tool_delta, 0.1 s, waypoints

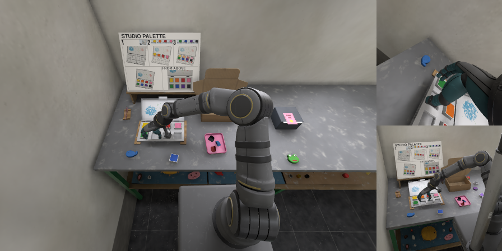R -171 648 402, 0 100 0, -100 0 7, 52, tips 12 7 104, 18 72 105, 3 72 105. Base. Head -1 54. Camera 732, 0 81 59, 100 0 0

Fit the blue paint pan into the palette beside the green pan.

R542433494500500510501t500500500i500500500m500501500 B500500500 E497498
